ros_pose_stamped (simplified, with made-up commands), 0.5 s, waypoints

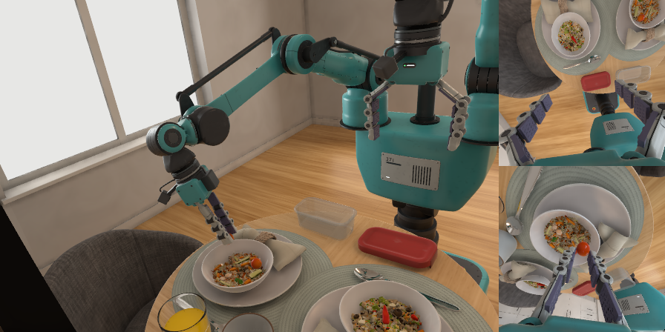R 720 -200 867, -20 29 -93, -87 -49 4, 26. L 567 147 1082, 0 0 -100, 0 -100 0, 116. Camera 1150 330 1328, -65 -64 -41, -65 75 -14
right_pose: {position: {x: 0.7195, y: -0.1995, z: 0.8673}, orientation: {x: -0.847, y: 0.500, z: 0.165, w: 0.077}}
right_gripper: {position: 0.0256}
left_pose: {position: {x: 0.5671, y: 0.1467, z: 1.0823}, orientation: {x: -1.000, y: 0.000, z: 0.001, w: 0.001}}
left_gripper: {position: 0.1160}

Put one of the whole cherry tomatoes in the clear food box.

right_pose: {position: {x: 0.5437, y: -0.1118, z: 0.8926}, orientation: {x: -0.957, y: 0.273, z: 0.078, w: 0.058}}
right_gripper: {position: 0.0253}
left_pose: {position: {x: 0.5670, y: 0.1467, z: 1.0824}, orientation: {x: -1.000, y: 0.000, z: 0.000, w: 0.000}}
